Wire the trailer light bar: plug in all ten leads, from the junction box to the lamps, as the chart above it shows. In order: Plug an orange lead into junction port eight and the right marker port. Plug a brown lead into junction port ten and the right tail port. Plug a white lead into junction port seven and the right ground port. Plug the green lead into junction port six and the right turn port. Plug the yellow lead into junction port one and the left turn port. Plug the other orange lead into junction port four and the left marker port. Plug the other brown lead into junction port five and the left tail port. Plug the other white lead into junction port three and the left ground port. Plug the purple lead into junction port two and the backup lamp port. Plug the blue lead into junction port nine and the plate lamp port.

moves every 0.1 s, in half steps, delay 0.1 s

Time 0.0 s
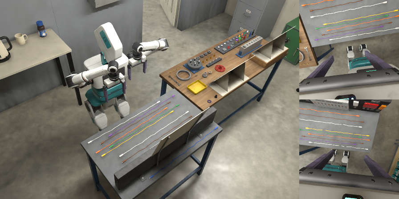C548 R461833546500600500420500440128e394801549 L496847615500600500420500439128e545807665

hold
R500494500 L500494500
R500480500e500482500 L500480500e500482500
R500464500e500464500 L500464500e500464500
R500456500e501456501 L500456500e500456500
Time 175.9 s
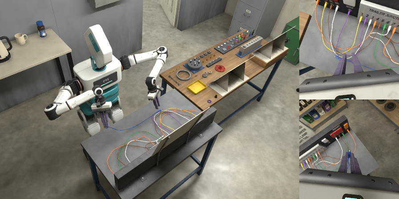C548 R446869506519591462403524509010e368822498 L540901582527596488461500408022e546824661

R475554513525524497500
R476554514525524497500
R476556514524524496500
R477556513524524496500
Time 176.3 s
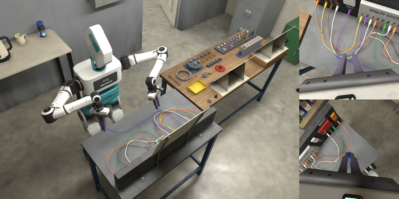C548 R441881509515596476408522531010e361829498 L540901582527596488461500408022e546824661

R477558513524524496500
R477558513524524496500
R479560514524522496500e457528510
R479562514524522496500e457522512
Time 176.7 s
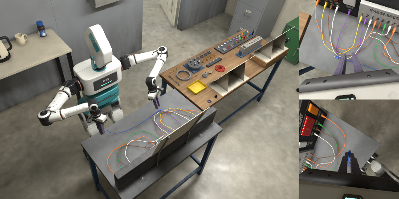C548 R436895512515598492416518551010e353836499 L540901582527596488461500408022e546824661

R479566514524524496500
R477572513527524495500
R477578513525524494500
R479584511522522494500
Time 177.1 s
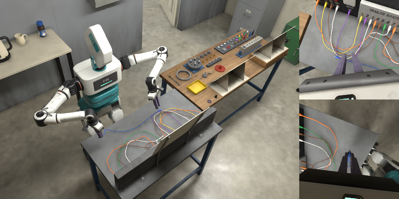C548 R431911515519598508427508568010e343843503 L540901582527596488461500408022e546824661

R481584511518520496500
R485580509517516498500
R491570505511510499500
R495558503506506499500
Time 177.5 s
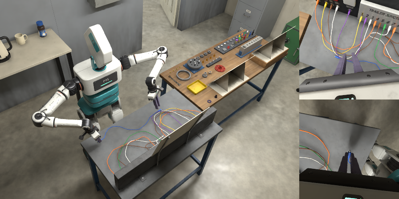C548 R428928517522596518436500577010e339848506 L540901582527596488461500408022e546824661

R496544502503504500500
R499530502501502498514
R500516500498500499511
hold
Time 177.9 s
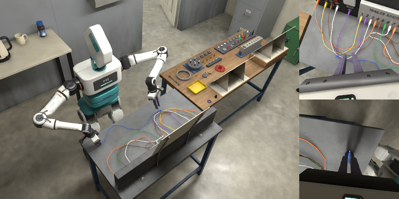C548 R427936517523596518438500578014e340851506 L540901582527596488461500408022e546824660

R500500500500500500500
R500498500
hold
hold
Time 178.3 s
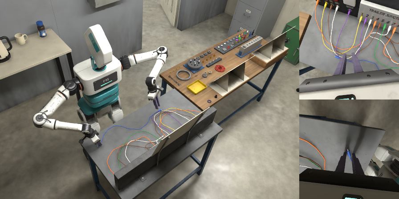C548 R427936517523596518438500578021e339851506 L540901582527596488461500408022e546824660

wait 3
R498488499493498505500
R497478498489494511500
R498478496483490515500e532488482
R501484496479488517500
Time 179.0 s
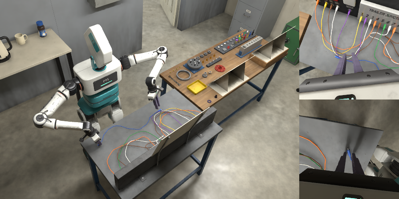C548 R427933517517598513435501576021e343849504 L540901582527595488461500408022e546824660

R500486497477486520500
R501488498477486523500
R502488497476486522500
R502490497476486522497
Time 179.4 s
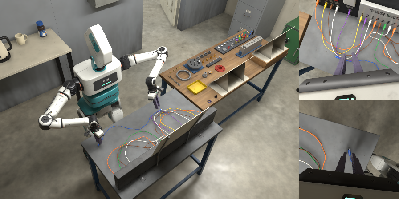C548 R427930516502600496427504568021e356848498 L540901582527595488461500408022e546824661

R501490498476486522500
R501492498476486522500
R501492498476486522500
R498494499476486522500
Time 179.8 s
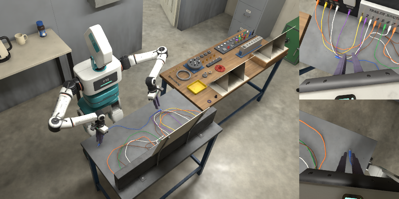C548 R427927515487596477420503559018e373848496 L540901582527595488461500408022e546824660

R497496500478488518500
R496500502482490516500e560490501
R496504502486492512500e553482503
R497504500490494510500
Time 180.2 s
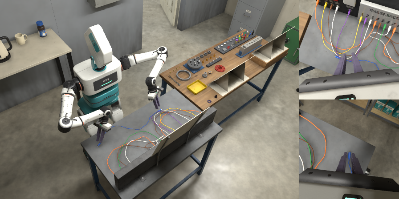C548 R427927515477589461414501551018e387847496 L540901582527595488461500408022e546824660

R497502500495498506500
hold
R499500502500500500500
hold
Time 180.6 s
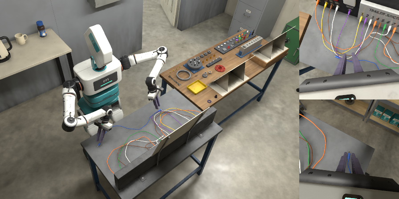C548 R426927515475587457413500550018e390847497 L540901582527596488461500408022e546824660

R500502500
R500514500500498500500
R499526502
R499530502
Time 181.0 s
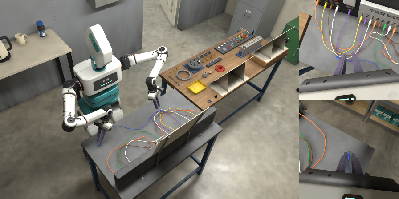C548 R426929516475587457413500549018e390848497 L540901582527595488461500408022e546824660

R500530500
R500526500
R500520500
R500510500
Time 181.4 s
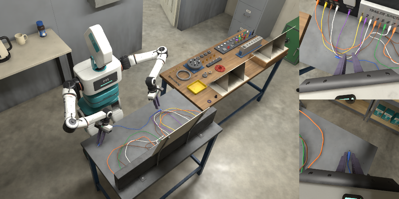C548 R426935516475587457413500549018e391852497 L540901582527596488461500408022e546824661

hold
hold
R500500500500500500481
hold
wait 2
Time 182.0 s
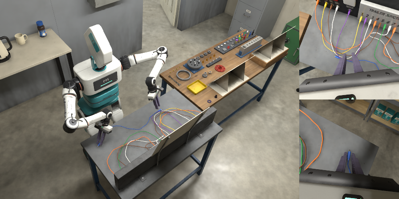C548 R426936516475587456413500549018e391852497 L540901582527596488461500408022e546824660

hold
hold
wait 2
R488480496
R477458490500502500500
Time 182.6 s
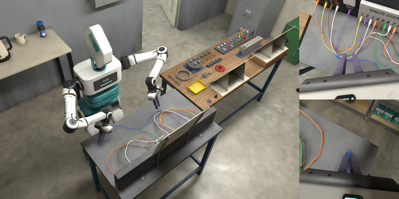C548 R426936516475587456413500549010e390851497 L540901582527596488461500408022e546824661

R468448485
R459446481500504500500e449456493
R452446477500506500500e437458496
R448448475
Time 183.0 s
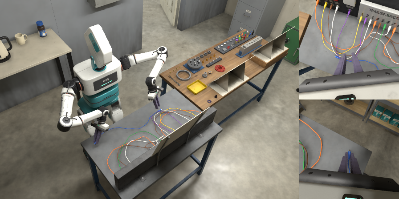C548 R418924512475587457414501551010e377842495 L540901582527596488461500408022e546824661

R445454472499504502500
R443458473499504502500
R441460472499504502500
R439462470499504502500
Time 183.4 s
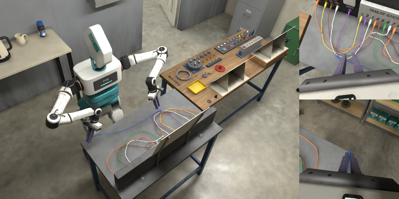C548 R406914506474587458415501553010e358837498 L540901582527596488461500408022e546824661

R439466468499506502500
R439468468
R438470469499504502500
R439472470499504502500
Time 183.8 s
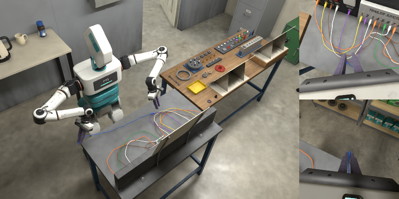C548 R392906499473587459417501556010e337836507 L540901582527596488461500408022e546824661

R445476472499504502500
R454480474500504500500
R463486479
R470490484499502502500
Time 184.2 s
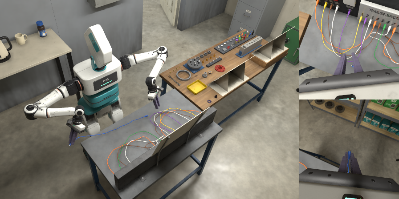C548 R381901493472587460419501558010e324839516 L540901582527596488461500408022e546824661

R483494492
hold
hold
R500500500
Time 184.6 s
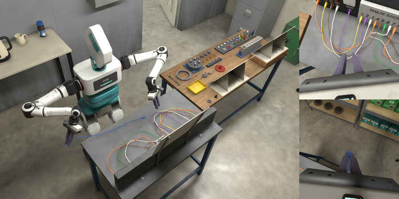C548 R378900492471586459419500559010e322840518 L540901582527596488461500408022e546824660

L497502500
L481516498500498500500
L464532497500492497500
L454540494499482494500
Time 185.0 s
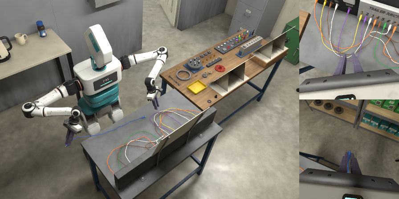C548 R378900492471586459419500559010e322840518 L536904582528595489463500407022e547824657

L451542492501474493500
L455536490501468493500
L463526492499466492500
L471518492500466490500
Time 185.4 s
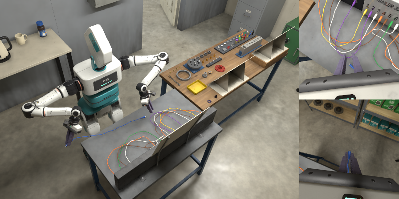C548 R378900492471586459419500559010e322840518 L526912580536593496485502401022e546824638

L473518492500464490497
L474518495499464492500e480506426
L474520497499466492500e477510432
L473526505499466492500e480516441
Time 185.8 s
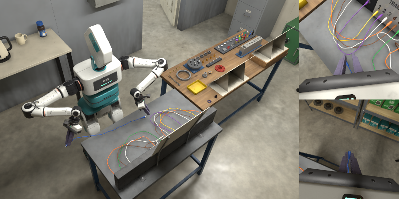C548 R378900492471586459419500559010e322840518 L520916579543590507513502401019e542825621

L471530508499468492500
L472532513501470493500
L474534517501474493500
L478532521501480496500
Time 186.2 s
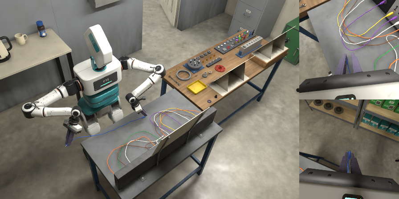C548 R378900492471586459419500559010e322840518 L514923582546587518535500406019e538831609

L482528519500486497500
L490518513500492497500
hold
hold
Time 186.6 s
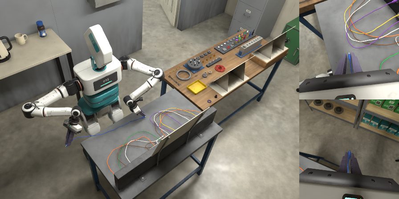C548 R378900492471586459419500559010e322840518 L511927585546586521542500409019e537835607

hold
L498520499499500502500
L494540498
L496542499502500501500
L497532500
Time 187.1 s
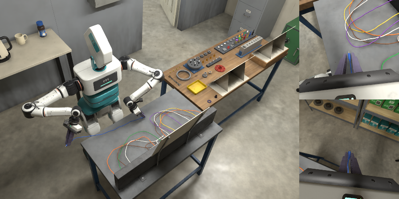C548 R378900492471586459419500559010e322840518 L511933584545587521542500409019e536839605

L499518502499500502500
L500506500
hold
L500500500500500500481
